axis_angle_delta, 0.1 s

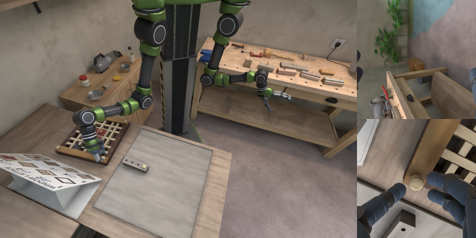R 379 -602 81, 0 3 -100, -100 6 0, 25, tips 0 -21 146, 12 21 147, -12 21 146. L 402 520 149, 66 62 -42, -31 -28 -91, 126, tips 0 75 145, 12 -74 147, -12 -74 147. Base. Camera 915 -400 882, -61 25 -75, 34 94 4

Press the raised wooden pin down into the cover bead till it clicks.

right position: -1.9 0.2 0.2; rotation: 0.90 0.37 -0.24 0.1; gripper: 2.5; thumb: 0.0 0.0 0.0; index: 0.0 0.0 0.0; middle: 0.0 0.0 0.0
left position: 0.0 0.0 0.0; index: 0.0 0.0 0.0; middle: 0.0 0.0 0.0
base: 0.0 0.0 0.0
